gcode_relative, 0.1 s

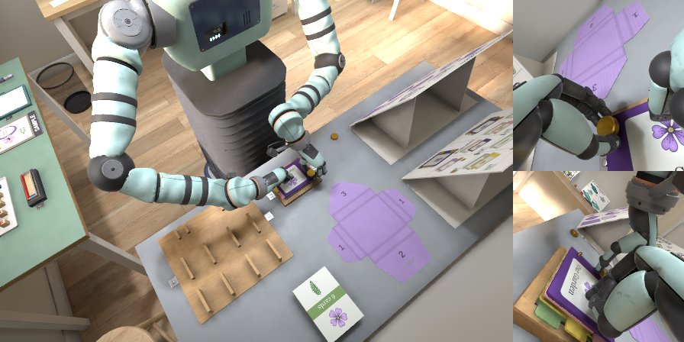R 385 -55 32, 4 42 -91, 8 90 42, 0, tips 18 37 68, 14 42 105, 5 37 63. L 412 26 39, -1 1 -100, -92 -39 0, 19, tips 12 -21 104, 20 -54 105, 5 -52 106. Base. Camera 714 -304 819, -45 22 -86, 57 82 -9

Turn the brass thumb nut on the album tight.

T2 G91 G1 X-0.1 Y-0.3 Z-0.3 A-0.2 B-0.1 C-7.3 S2.4
T2 M100 (thumb) 0.0 -1.2 -0.7
T2 M100 (index) -0.1 1.1 -0.5
T2 M100 (middle) 0.0 1.2 -0.7
